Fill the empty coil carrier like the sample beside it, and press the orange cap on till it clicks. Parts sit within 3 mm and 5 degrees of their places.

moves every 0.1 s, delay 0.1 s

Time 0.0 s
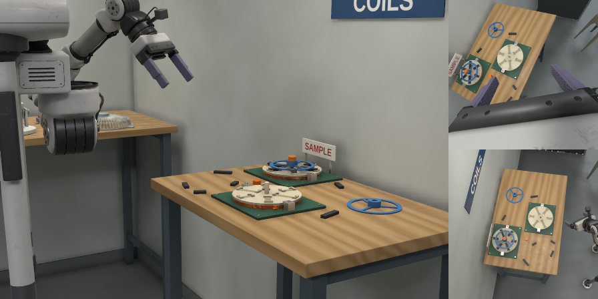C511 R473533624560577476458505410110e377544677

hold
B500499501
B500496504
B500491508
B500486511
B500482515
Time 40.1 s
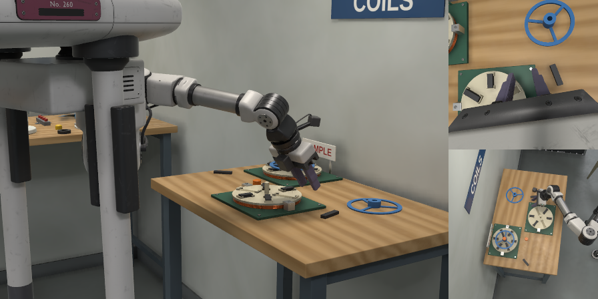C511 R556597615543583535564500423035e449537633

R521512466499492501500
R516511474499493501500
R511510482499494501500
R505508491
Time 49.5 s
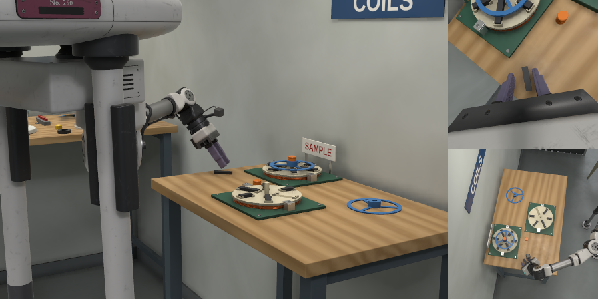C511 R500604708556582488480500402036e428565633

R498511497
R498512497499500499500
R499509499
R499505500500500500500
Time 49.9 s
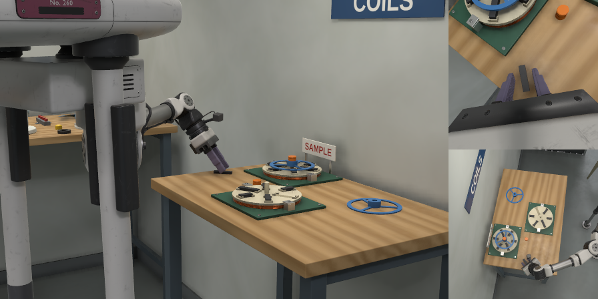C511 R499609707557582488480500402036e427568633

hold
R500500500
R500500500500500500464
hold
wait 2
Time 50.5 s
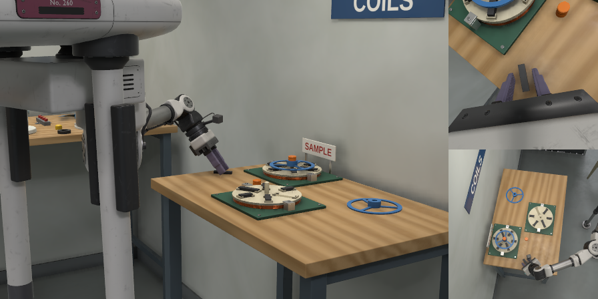C511 R499609707556582488479500402034e427568633

hold
hold
hold
hold
R500492500
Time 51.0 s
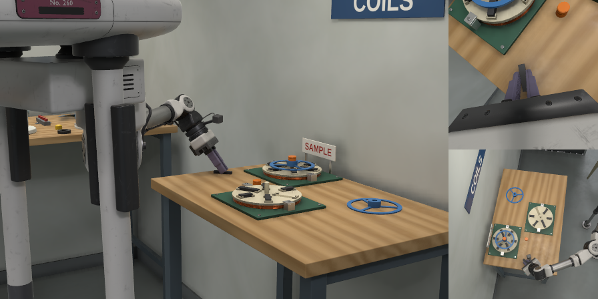C511 R499609707556582488479500402012e427568633

R501483498
R503473493500501500500
R505466487500503500500
R510463478500504500500
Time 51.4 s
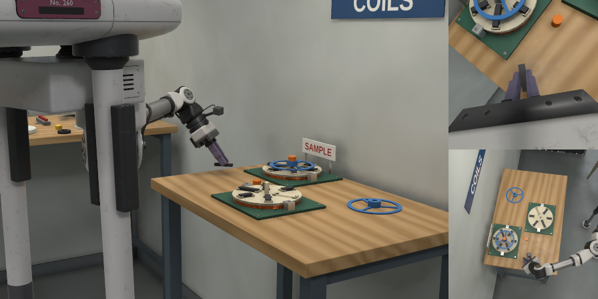C511 R500599704556582487478500402012e425564633

R515463470500504500500
R517467463500505500500
R519472459499505499500
R520478457499504499500
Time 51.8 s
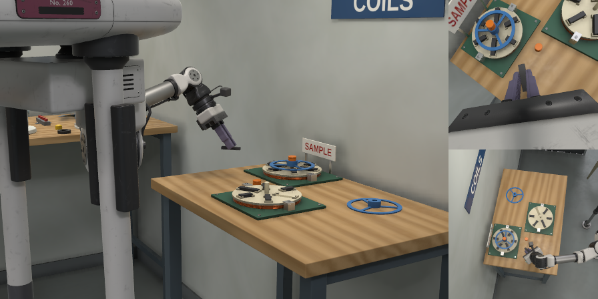C511 R507585690555582484472500404012e419559631

R521482455499504500500
R521486454500505500500
R523490453500505500500
R523494453499504500500
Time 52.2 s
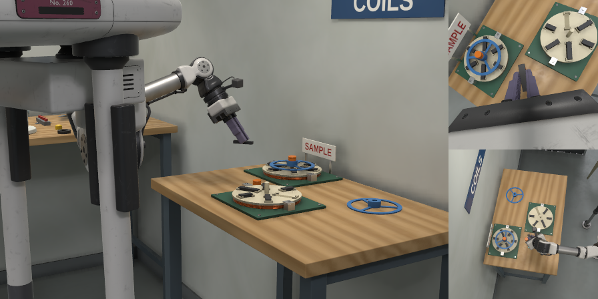C511 R516579671554582481466500406012e415558630

R522497452499504500500
R522501452499505499500
R522505453500505499500
R523509454500504500500
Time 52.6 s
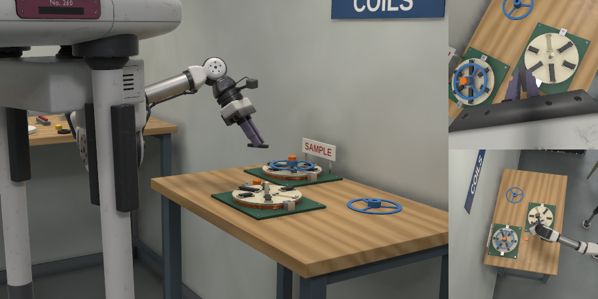C511 R525579651553582477460500408012e415558630

R522513454499504500500
R521518455499504500500
R519522458500504500500
R517527465500504500500
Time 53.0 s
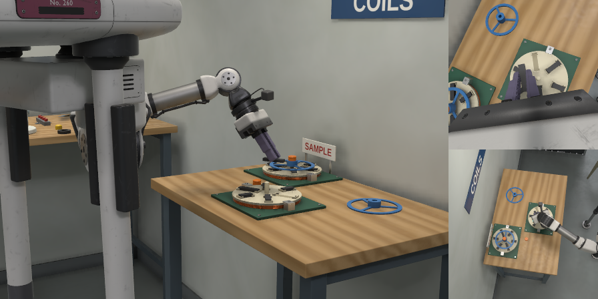C511 R534586632551582474455500411012e418561631

R513529472500504499500
R509526481500504499500
R505520489500503500500
R502513496
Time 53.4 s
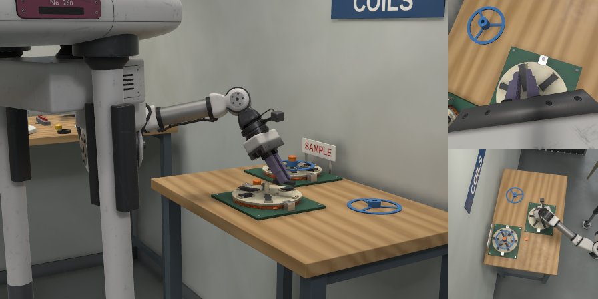C511 R539597623550582471450500413012e421566632

R500508499500501500500
hold
hold
R500500500
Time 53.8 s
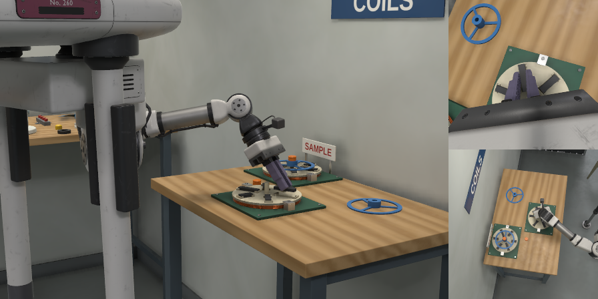C511 R539599623550582471450500414012e421568631

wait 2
R501503500
R501507500
R501508500
R501507500
R500505500
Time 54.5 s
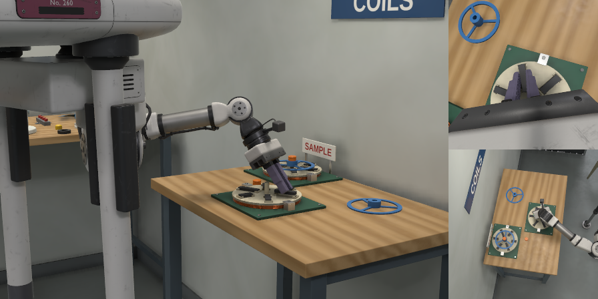C511 R539602623550582471450500414012e421569631

R500504500
hold
R500501500
hold
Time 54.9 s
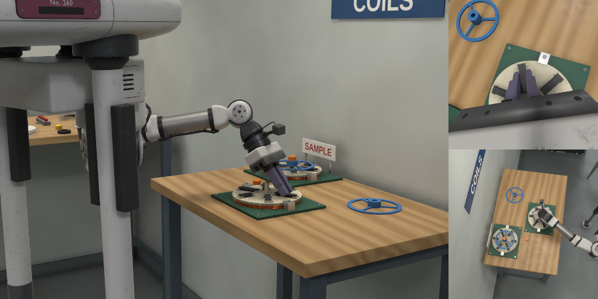C511 R539603623550582471450500414012e421570631

hold
R500501500499500500515
hold
hold
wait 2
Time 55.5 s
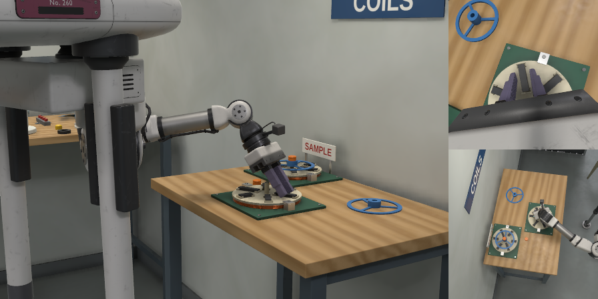C511 R539603623550581470450499414027e421570631

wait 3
R502494500
R506488500500499500531
R520486500
R533489499500497500500
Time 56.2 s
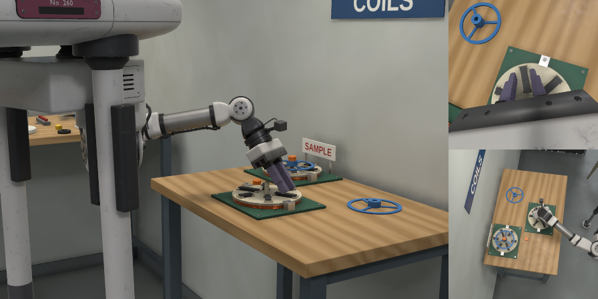C511 R542599623550581471450499413027e424567632

R545492498500496500500
R550495499500496500500
R552498499501496500500
R552500499501495500500
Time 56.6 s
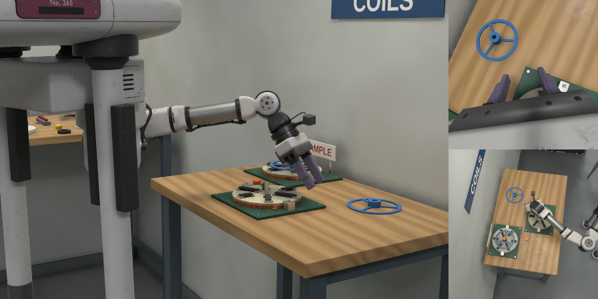C511 R563597622551582474455499411058e443563635

R552503499500495500500
R552504499500496500500
R549506499501496500500
R543507499501496500500
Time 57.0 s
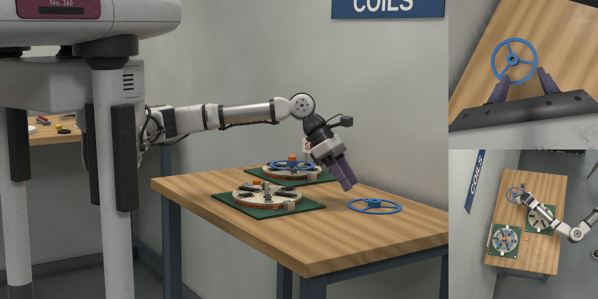C511 R584598621552582477461499408058e463561634

R533508500500496500500
R523507500500496500500
R512506500
R504505500
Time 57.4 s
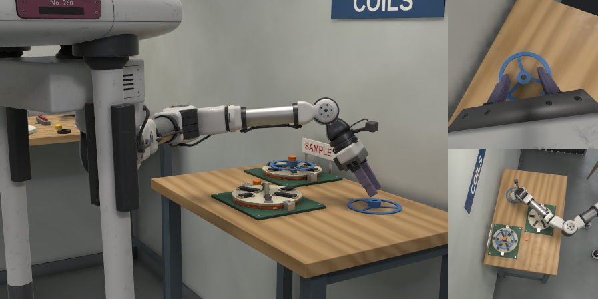C511 R595601621553582480465499406058e473561631

hold
R500502500
hold
hold
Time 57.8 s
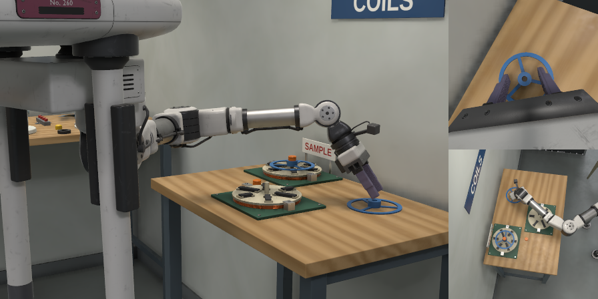C511 R595602621553582480465499406058e473562631

hold
R500507501500500499500
R500514501
R499515501
R500511500
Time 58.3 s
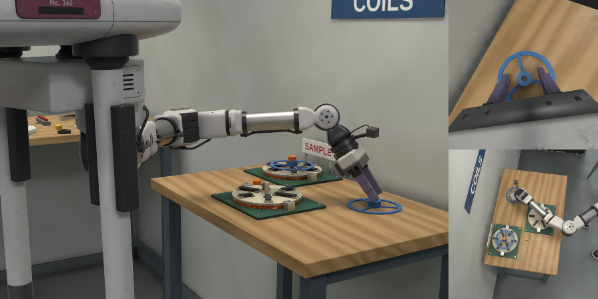C511 R595606621554582480465500406058e473564631

hold
hold
R500500500501500500500
R500500500501500500460
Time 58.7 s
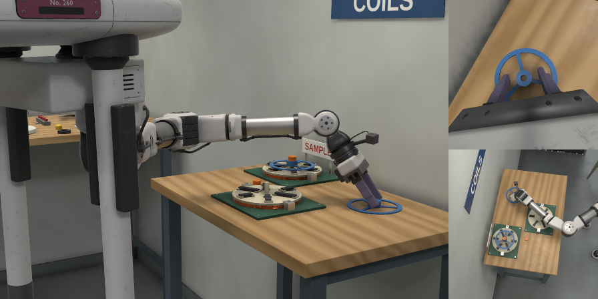C511 R595608621554582480465500406058e473565631

R500500500500500500460
R500500500500500500460
hold
hold
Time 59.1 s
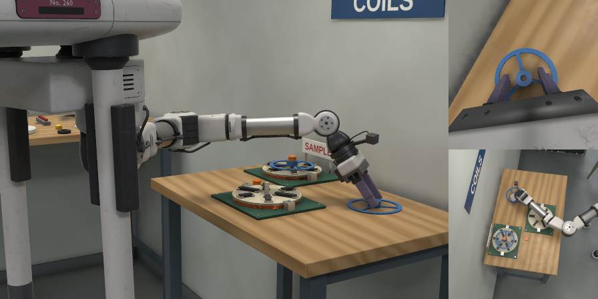C511 R595608621554582480465501406051e472565631

R500500500500500500460
R500500500500500500470
hold
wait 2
R498493501
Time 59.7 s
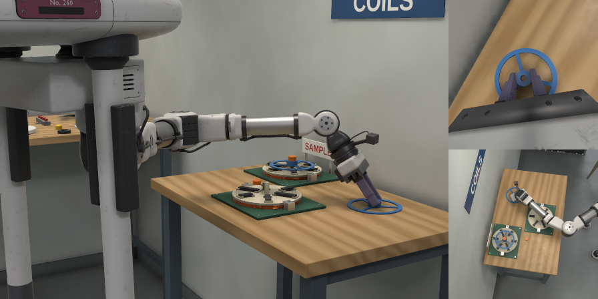C511 R595608621554582480465501406028e472565631

R495486501499499500500
R484482502499493500500
R472483504500487500500
R463483506500480500500
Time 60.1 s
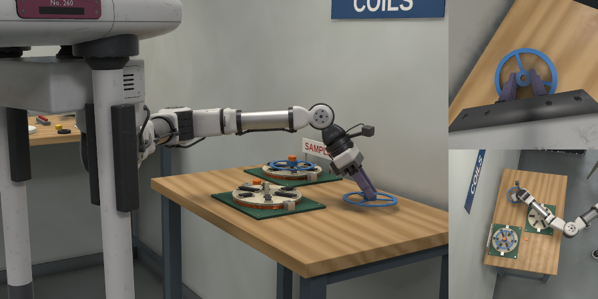C511 R588602622556582486474500403028e465560633

R459484506500476500500
R457486506500474500500
R456487506499474500500
R456488507499474501500
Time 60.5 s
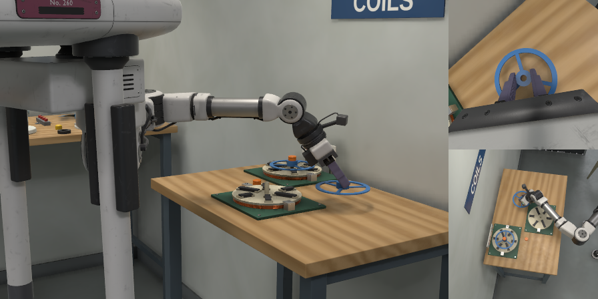C511 R571595625558581507511501401028e447549635

R456490507499474501500
R456491507499473501500
R455493507500473500500
R455495507500474501500
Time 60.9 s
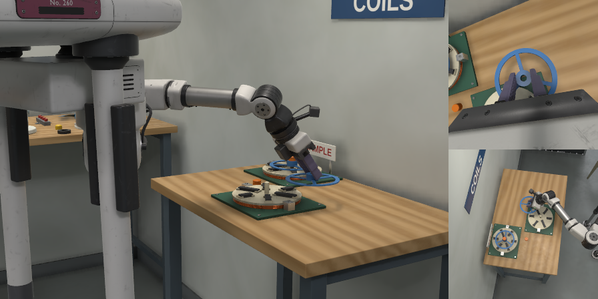C511 R552591628552581528547500412028e433541633

R455496507500474501500
R457498507499476501500
R460501506499478500500
R468503505500483500500
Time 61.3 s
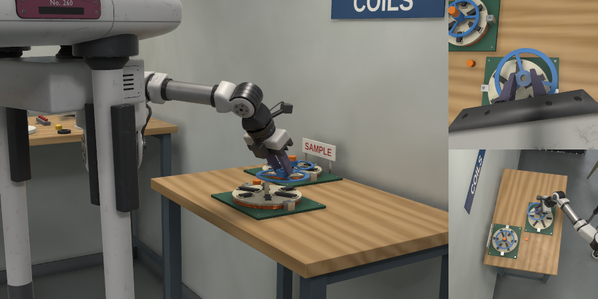C511 R534590631539581543574499433028e423537630

R477504503500488501500
R488505501500494501500
R496505500
hold
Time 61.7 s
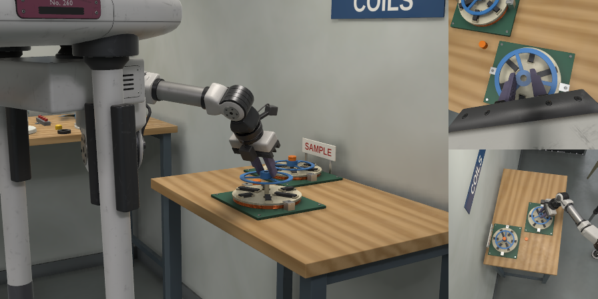C511 R527592632534581547581500442028e421536629

R501501500
hold
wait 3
R500500500500499500500
hold
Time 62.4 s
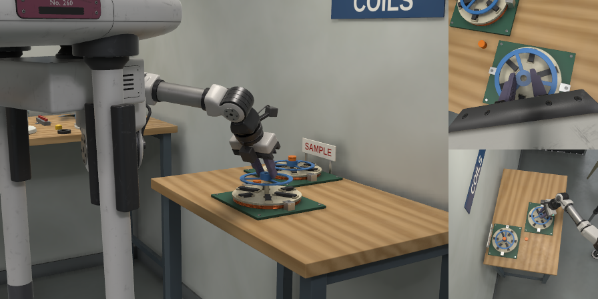C511 R527592632534581547581500442028e421536629

hold
hold
R501502500500501500500
R502503500500502500500
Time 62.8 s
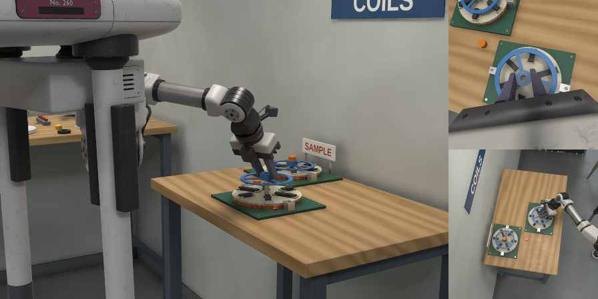C511 R528593632534581547581500442028e421536629

R502505500
R500507500
R500510499
R500511499
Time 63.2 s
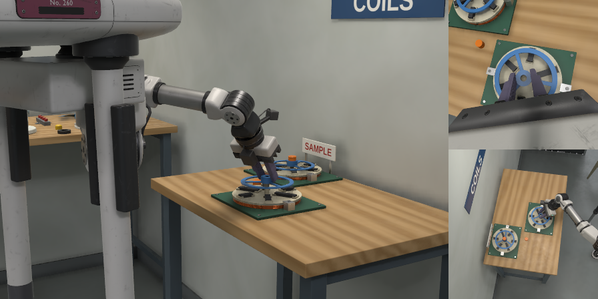C511 R528596631534581547581500441028e422538630

R500511500
R500509500
R500506500
R500504500
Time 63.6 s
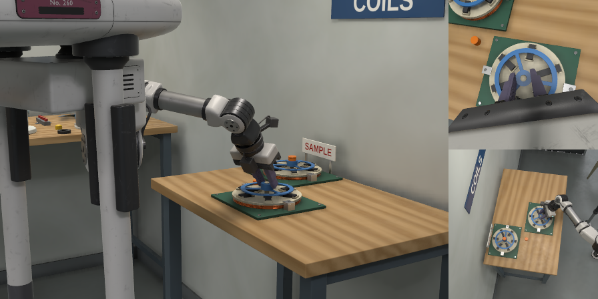C511 R528599631534581547581500441028e422540630

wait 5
R500501500499500500519
hold
hold
hold
